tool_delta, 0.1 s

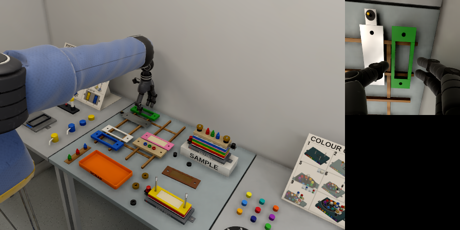R -90 886 1369, 0 100 1, 54 -1 84, 60, tips 0 -42 176, 15 41 178, -15 40 178. Base. Camera 948, 4 56 83, 100 -7 0

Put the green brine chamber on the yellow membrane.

R501500518499500499501t500500500i500500500m500500500 B500500500
